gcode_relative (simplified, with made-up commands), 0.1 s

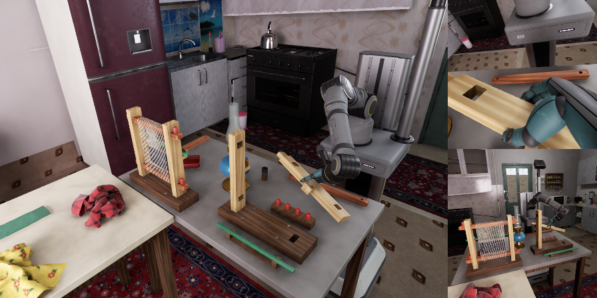R 463 3 933, 14 -80 -59, -90 15 -41, 44, tips 12 10 104, 17 66 105, 3 67 105. Base. Camera 1288 391 1532, -64 -61 -47, -67 74 -4

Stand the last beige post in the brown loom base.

G91 G1 X6.6 Y2.7 Z6.9 A-2.5 B-4.8 C-2.6 S29.2
